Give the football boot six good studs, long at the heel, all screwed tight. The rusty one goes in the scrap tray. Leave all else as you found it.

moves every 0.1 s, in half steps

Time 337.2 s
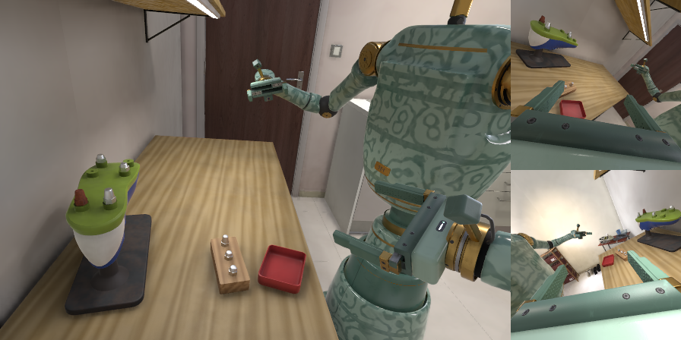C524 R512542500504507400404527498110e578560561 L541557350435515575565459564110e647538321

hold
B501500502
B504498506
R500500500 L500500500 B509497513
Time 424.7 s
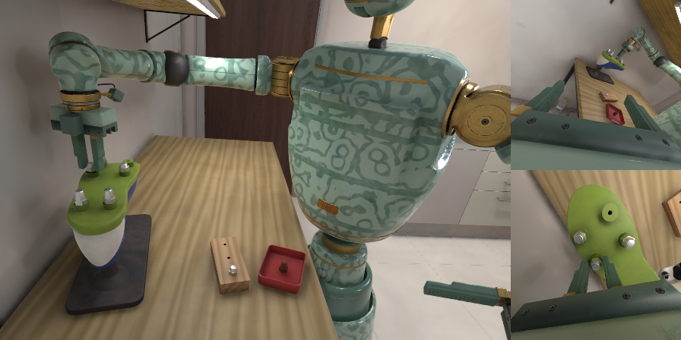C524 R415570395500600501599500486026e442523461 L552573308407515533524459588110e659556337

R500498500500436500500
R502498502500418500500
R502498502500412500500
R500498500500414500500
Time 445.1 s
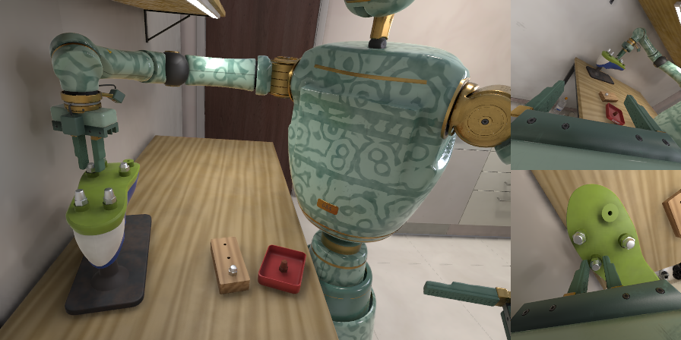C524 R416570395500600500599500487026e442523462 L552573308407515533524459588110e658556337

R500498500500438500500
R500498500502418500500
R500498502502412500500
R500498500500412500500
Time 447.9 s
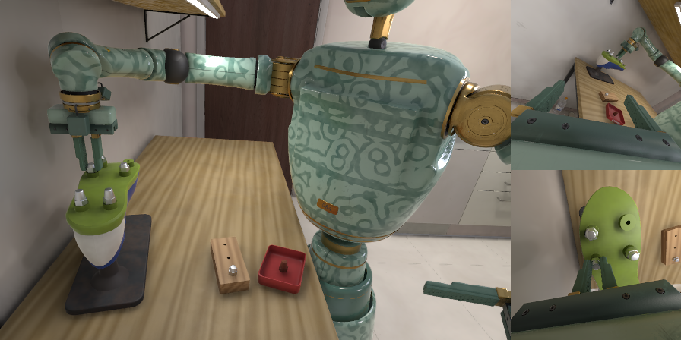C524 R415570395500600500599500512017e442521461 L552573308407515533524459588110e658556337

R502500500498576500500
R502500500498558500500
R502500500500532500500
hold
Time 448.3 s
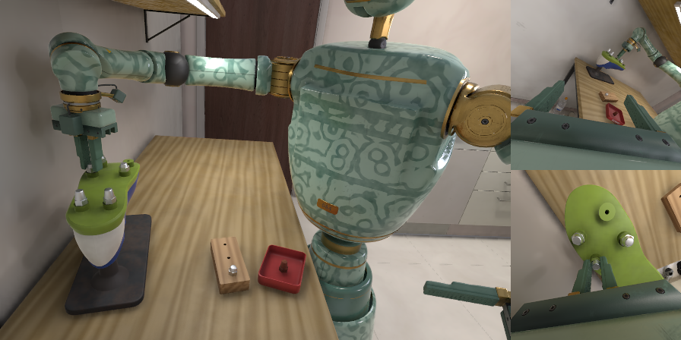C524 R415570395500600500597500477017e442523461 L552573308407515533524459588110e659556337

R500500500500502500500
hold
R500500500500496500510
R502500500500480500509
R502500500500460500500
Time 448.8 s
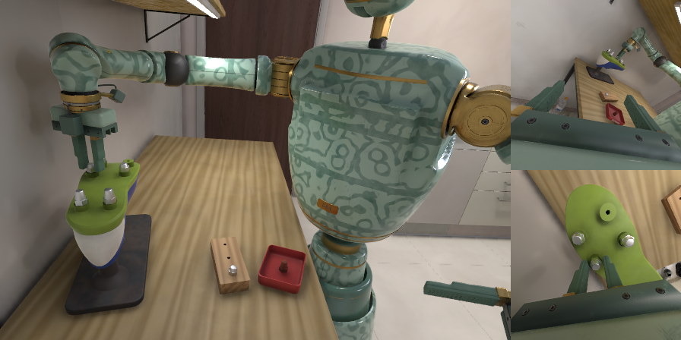C524 R416570395500600500598500479027e442523461 L552573308407515533524459588110e659556337

R500498500500438500500
R500498502500420500500
R500498502500414500500
R500498500500414500500
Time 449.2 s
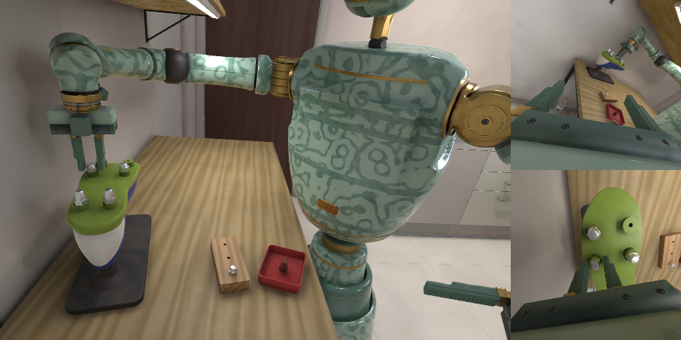C524 R416570395500600500596500528026e442521461 L552573308407515533524459588110e659556337

R500498500500428500500
R500498500500448500494
R500500502500488500500
R502500502500528500494
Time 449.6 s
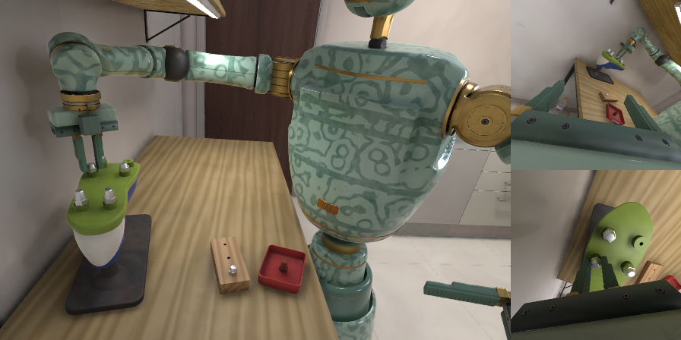C524 R416570395501600500574500567020e442520461 L552573308407515533524459588110e659556337

R502500502500562500500
R502500502500580500494
R502500502500588500500
R502500500500586500500
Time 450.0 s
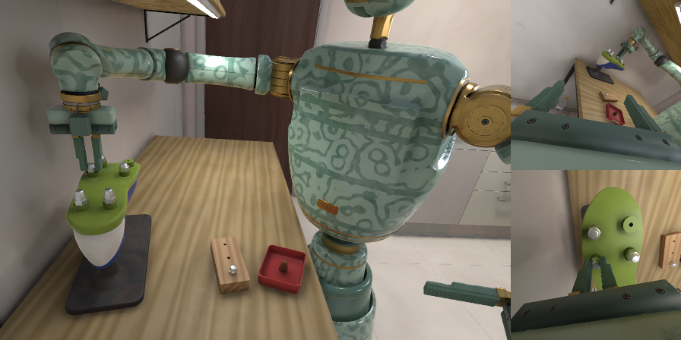C524 R415570395500600500596500527017e442522461 L552573308407515533524459588110e659556337

R502500502500574500500
R502500502498554500510
R502500502500512500509
R500498500500468500500
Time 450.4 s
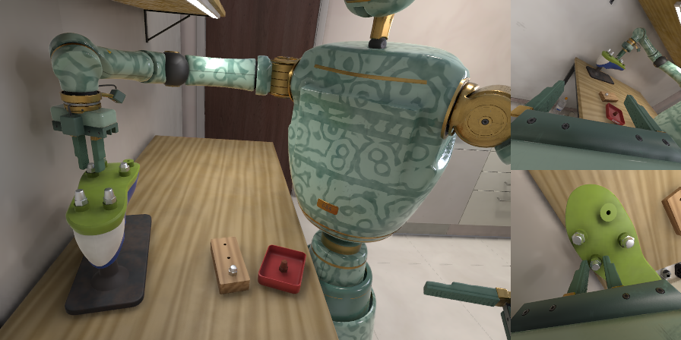C524 R416570395500600500598500483026e442523461 L552573308407515533524459588110e658556337

R500498500500436500500
R500498500500418500500
R500498500500412500500
R500498500500414500500
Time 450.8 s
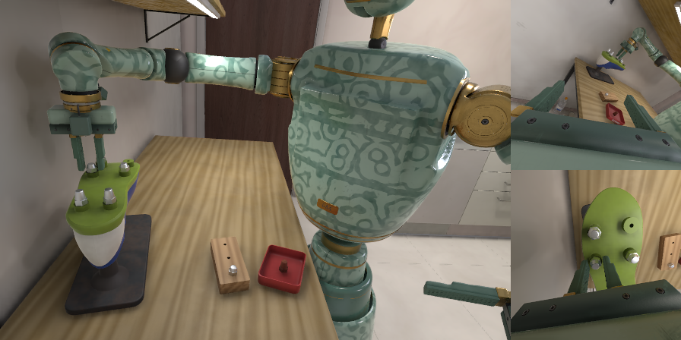C524 R415570395500600500596500529026e442521461 L552573308407515533524459588110e659556337

R502500502500426500500
R500498502500446500494
R500498502500488500500
R502500500500530500494
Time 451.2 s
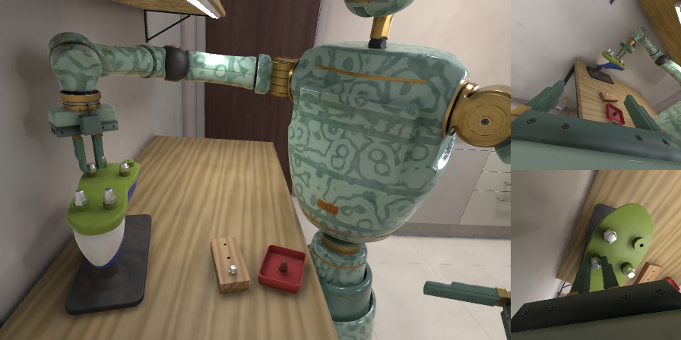C524 R415570395500600500574500568020e442520462 L552573308407515533524459588110e659556337

R502500500500562500500
R502500502500582500494
R502500502500590500500
R502500502500588500500
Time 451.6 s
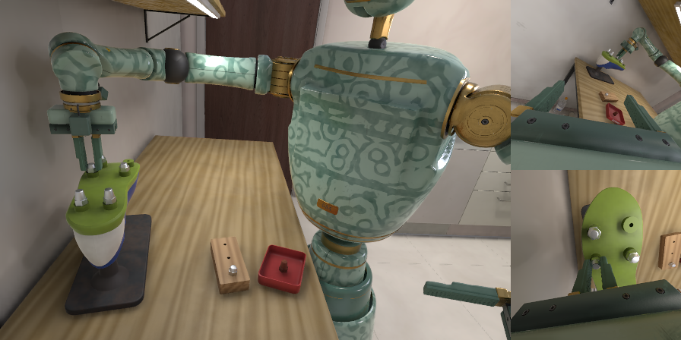C524 R415570395500600500598500520017e442522461 L552573308407515533524459588110e659556337

R502500500500574500500
R502500500498554500510
R502500500498512500509
R500500502500470500500
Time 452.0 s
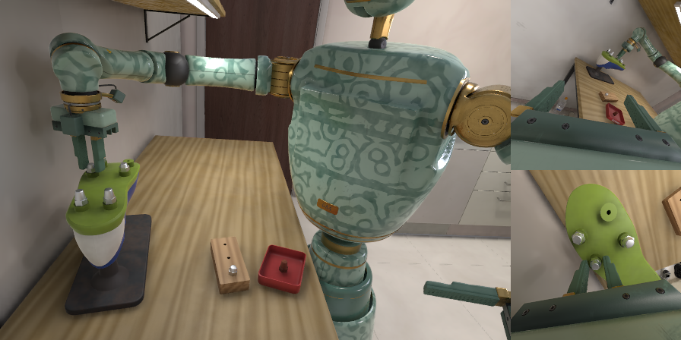C524 R416570395500600500599500483026e442523461 L552573308407515533524459588110e658556337

R500498502500438500500
R500498500500418500500
R500498500502412500500
R500498500502412500500
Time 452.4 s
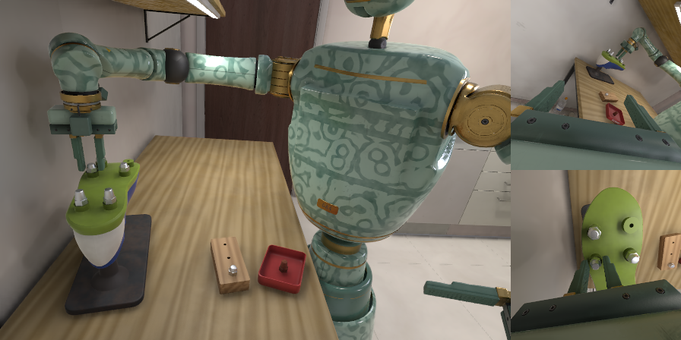C524 R416570395500600500596500529026e442521461 L552573308407515533524459588110e659556337

R500498500500424500500
R500498500500446500494
R502500502500488500500
R502500502500530500494
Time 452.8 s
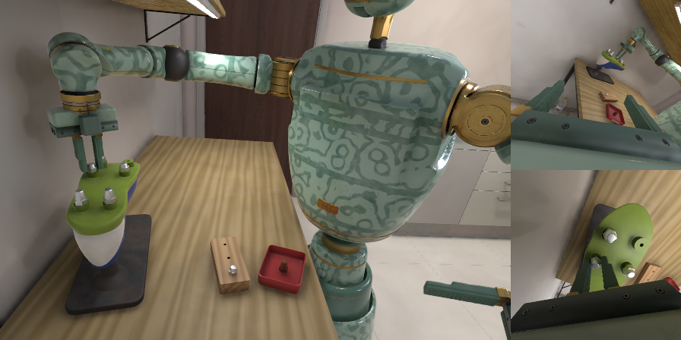C524 R416570395500600500573500568020e442520461 L552573308407515533524459588110e659556337

R500500502500564500500
R502500502500582500494
R502500502498588500500
R502500502498588500500
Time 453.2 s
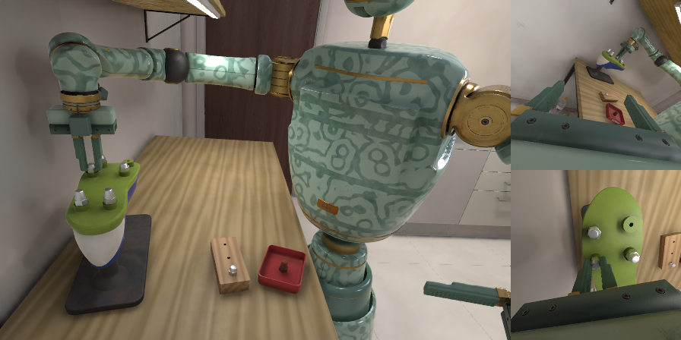C524 R415570395500600500598500520017e442522461 L552573308407515533524459588110e659556337

R502500502500576500500
R502500502500554500510
R502500502500512500509
R502500502500470500500
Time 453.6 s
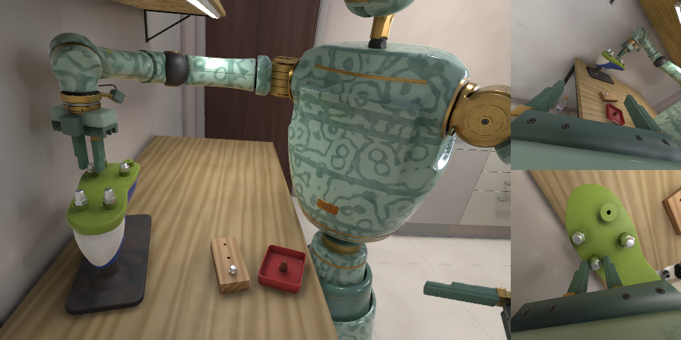C524 R416570395500600500599500483027e442523461 L552573308407515533524459588110e658556337

R500498500500436500500
R500498500500418500500
R500498500500412500500
R500498502500414500500
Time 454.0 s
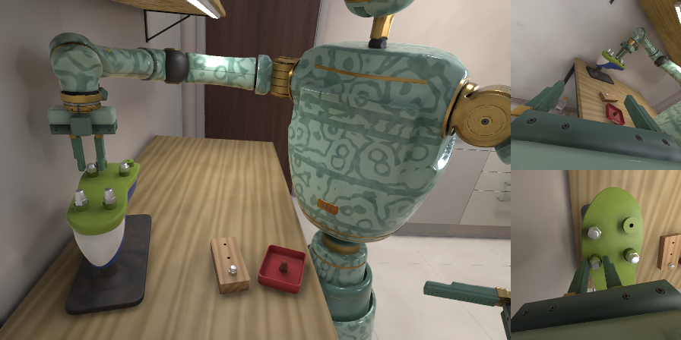C524 R416570395500600500596500529026e442521461 L552573308407515533524459588110e659556337

R500498502500426500500
R500498500500446500494
R500500500500488500500
R500500500500530500494
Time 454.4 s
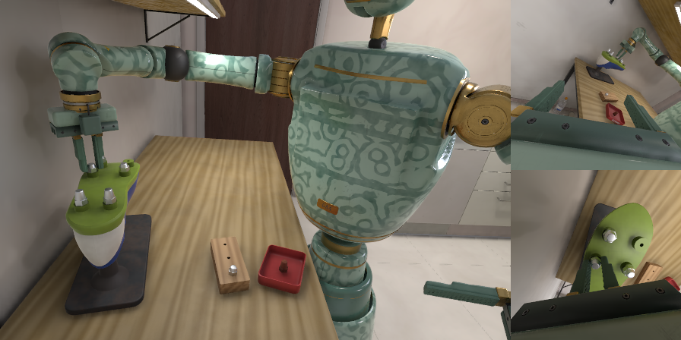C524 R416570395500600500572500569020e442520462 L552573308407515533524459588110e659556337

R502500502500562500500
R502500502500582500494
R502500502500588500500
R502500502500588500500
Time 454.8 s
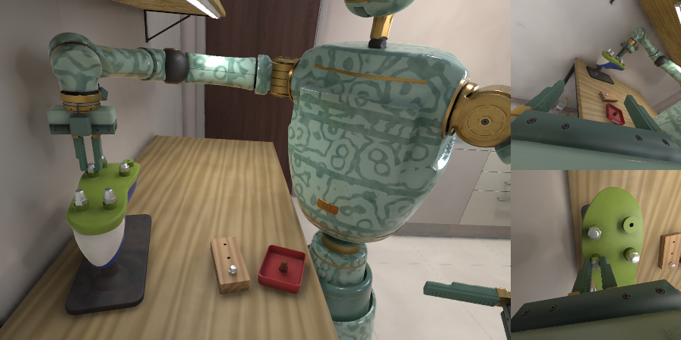C524 R415570395500600500596500528017e442522461 L552573308407515533524459588110e659556337

R502500502500576500500
R502500502500558500500
R502500502500532500500
R502500502498512500500
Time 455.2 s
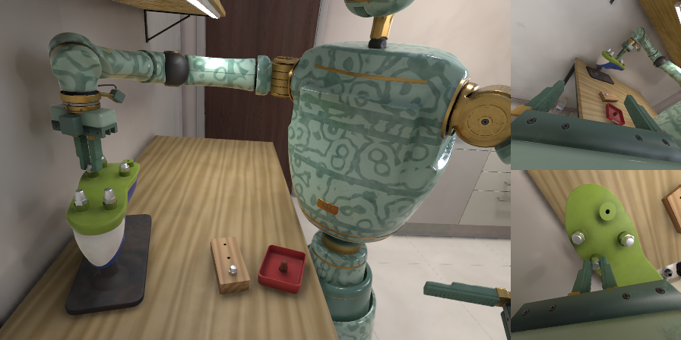C524 R415570395500600501598500479017e442523461 L552573308407515533524459588110e659556337

hold
hold
R502500502502478500510
R502500502502456500509
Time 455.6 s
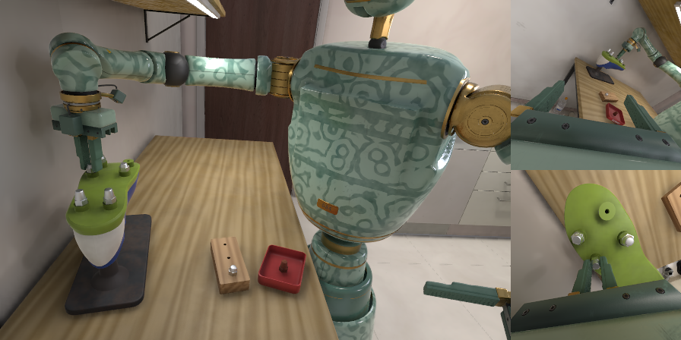C524 R416570395500600500598500481027e442523461 L552573308407515533524459588110e658556337

R500498502500436500500
R500498500500420500500
R500498500500414500500
R500498500500416500500
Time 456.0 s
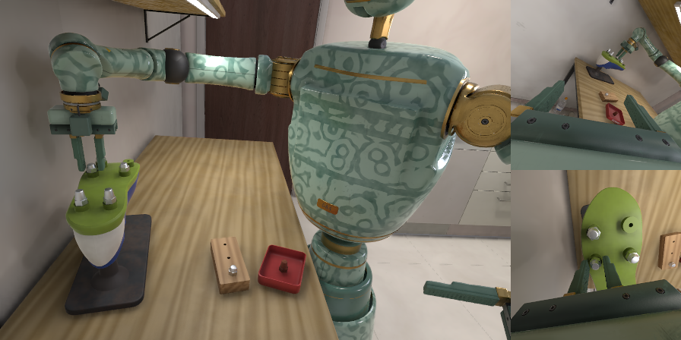C524 R416570395500600500594500535026e442521461 L552573308407515533524459588110e658556337

R500500502500428500500
R500500502500446500494
R500498500500484500500
R500498500500522500494
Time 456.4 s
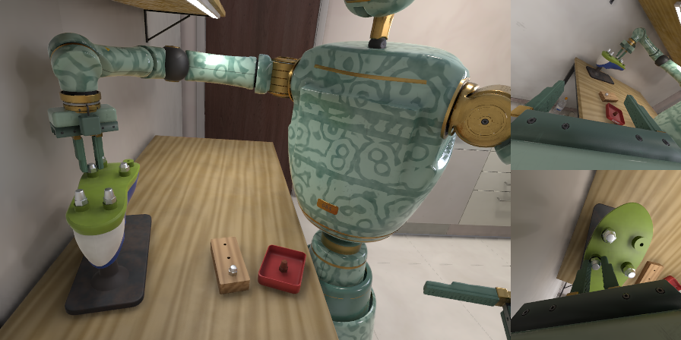C524 R415570395500600500575500567020e442520462 L552573308407515533524459588110e659556337

R502498500500550500500
R502498502500562500494
R502498502500560500500
R502500500500552500500
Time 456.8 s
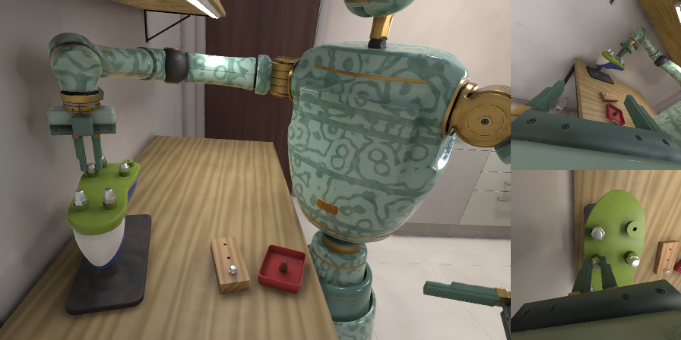C524 R415570395500600500595500533017e442521461 L552573308407515533524459588110e659556337

R502500500500540500500
R500500502500532500500
hold
hold
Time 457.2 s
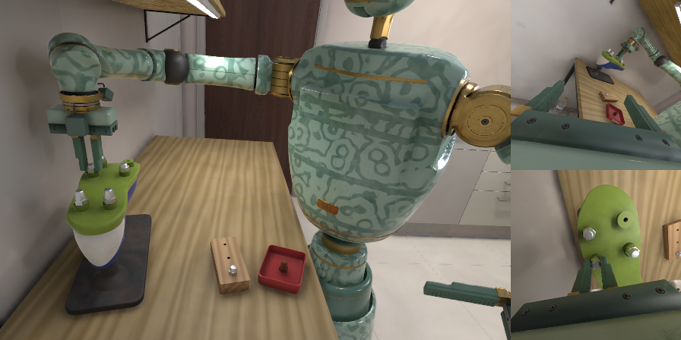C524 R415570395500600500599500513018e442522461 L552573308407515533524459588110e659556337

hold
R502498502500504500510
R502498502500504500508
hold
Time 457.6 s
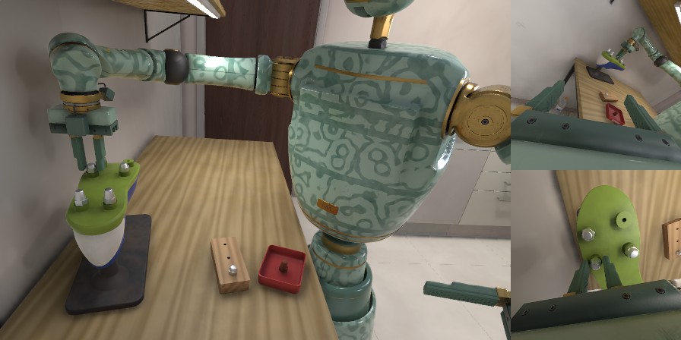C524 R416570395500600500599499511026e442522461 L552573308407515533524459588110e658556337

hold
R500496500
R500492500
R502482500
R504468500
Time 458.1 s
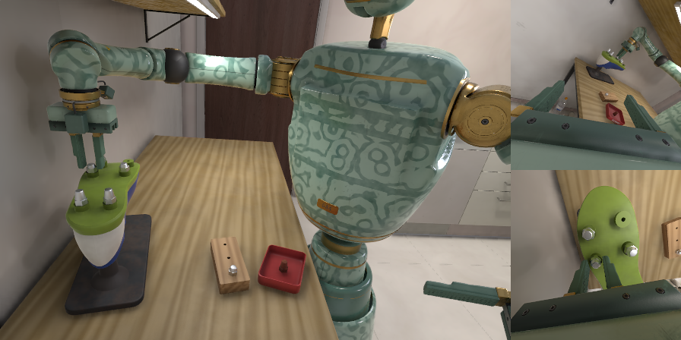C524 R415569395500600500599500511026e442521461 L552573308407515533524459588110e658556337

R514464495498492502508
R530470491494484506500
R545482486491476514500
R557490479485468523500
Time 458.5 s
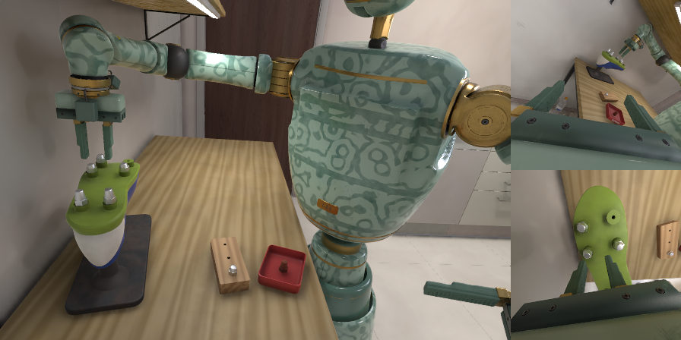C524 R421563393495600496598506521034e442519464 L552573308407515533524459588110e658556337

R567496473479460529500
R571496471477460533500e499510534
R573496471479460531500
R577498473483460527500
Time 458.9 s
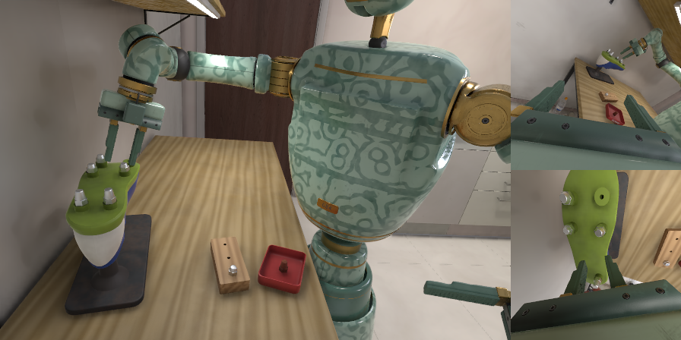C524 R436562387476594477583532545034e442521470 L552573308407515533524459588110e658556337

R579506475491460518500
R579516475499460512500
R581534476504460508500
R581554476504460508500
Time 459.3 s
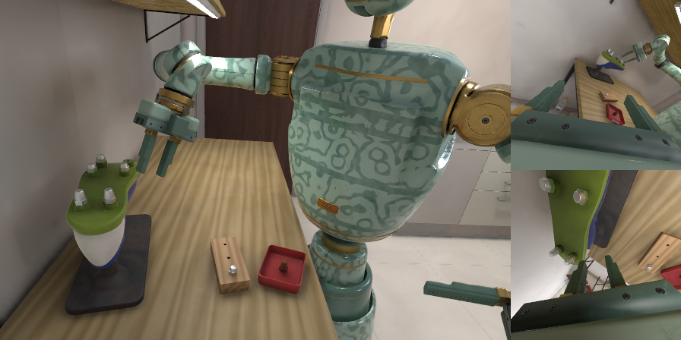C524 R453566382474591467562542566034e442523467 L552573308407515533524459588110e658556337

R581568478506460506500
R581576478508460504500
R583580480514460499500e508528446
R583582482522460495500
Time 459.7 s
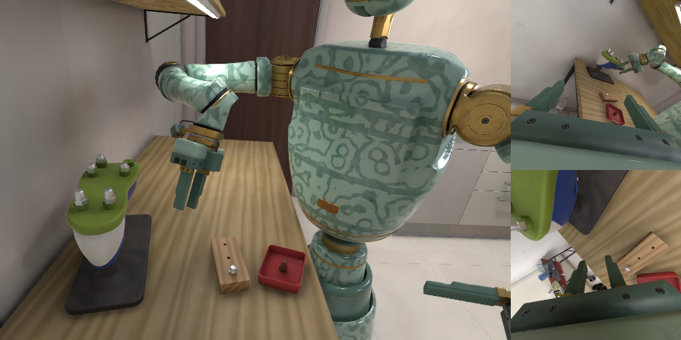C524 R471582377482592466538538584034e443530457 L552573308407515533524459588110e658556337

R581580484532462491500
R584582488538460488500
R578574491538464488500
R566562493534470491500
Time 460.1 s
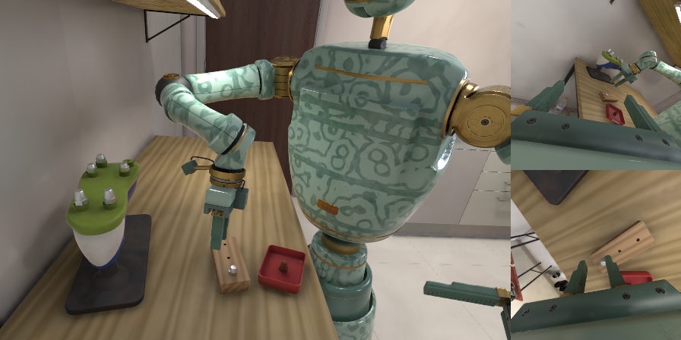C524 R488599374496599488514513598034e449536439 L552573308407515533524459588110e659556337

R548544496524478493500
R526524499512486495500
R510510502506494498500
R502502500
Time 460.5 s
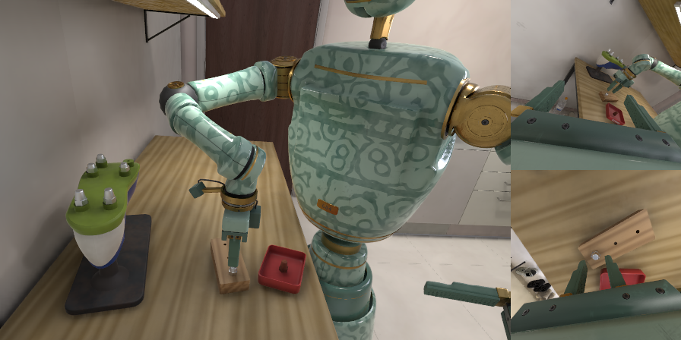C524 R494605373500600500503500600034e453538431 L552573308407515533524459588110e659556337

hold
hold
hold
R500500502
R500504502500498500500
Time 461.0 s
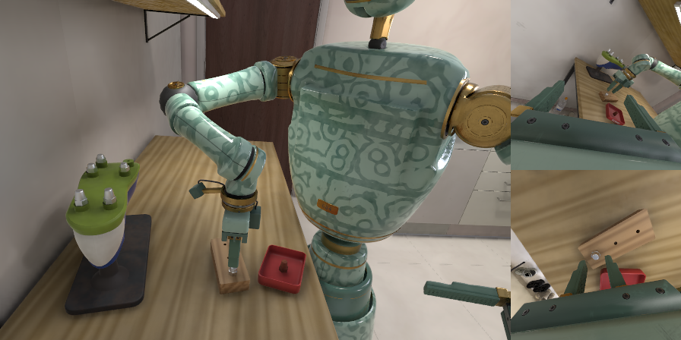C524 R494605373500600500503500600034e453538431 L552573308407515533524459588110e659556337

R500510500
R498518500498498500500
R498524502498498500500
R498528502500498500500
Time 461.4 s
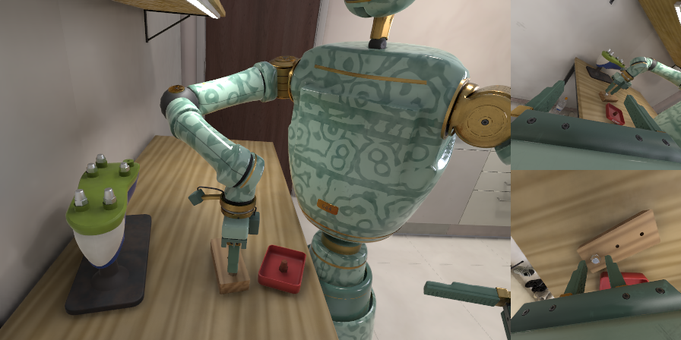C524 R494610373500600500501500600034e454541432 L552573308407515533524459588110e659556337

R500526500
R502522500500500500494
R500512500
R500506500498500500494
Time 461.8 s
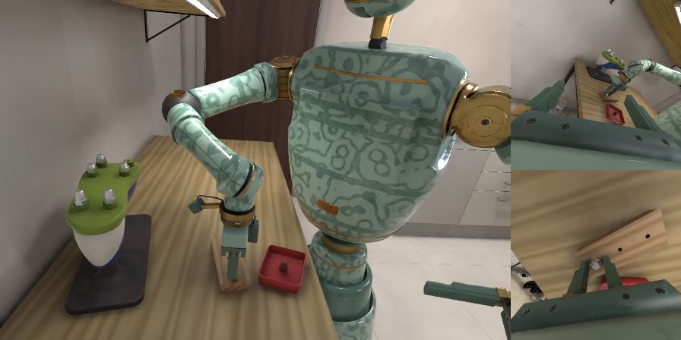C524 R494614373500600500501500600028e454543431 L552573308407515533524459588110e659556337

hold
R500500502500500500494
hold
R500498500500500500494
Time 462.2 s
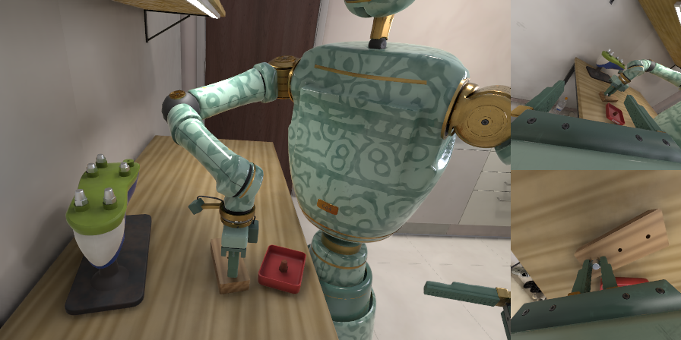C524 R494614373500600500501500600017e454544432 L552573308407515533524459588110e659556337

R500498500
hold
hold
R500498500
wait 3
R500494502
R500488502
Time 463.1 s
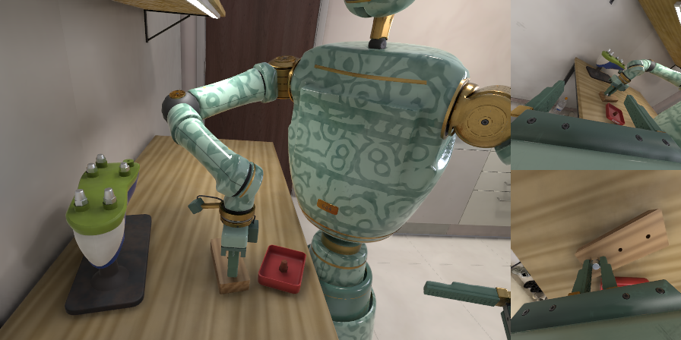C524 R494614373500600500500500600017e454543432 L552573308407515533524459588110e659556337

R498470504500496500500
R496452510500490500500
R487432525500478500500
R478422541500466500500
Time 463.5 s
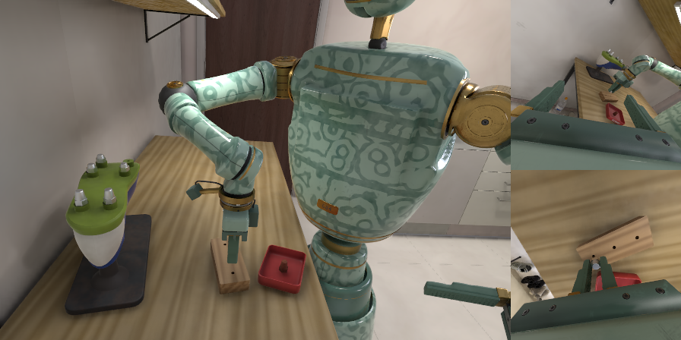C524 R493604376500600499492501600017e451537434 L552573308407515533524459588110e659556337

R470416553502454500500
R463414560502446500500
R459414560502442502500
R456414556502440502500
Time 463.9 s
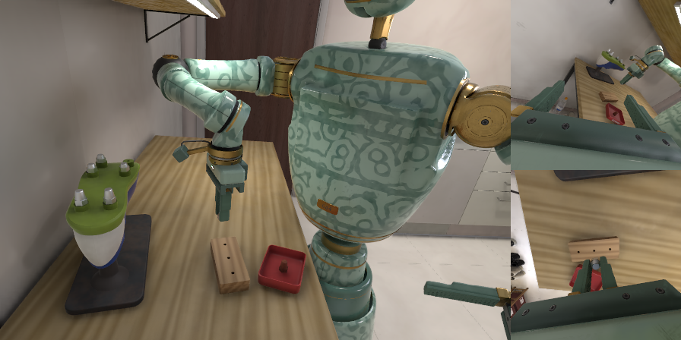C524 R485586387500600499456501590017e445523447 L552573308407515533524459588110e659556337

R452414552502440500500
R450416550502442500500
R450422548502440502500
R448432544502440502500
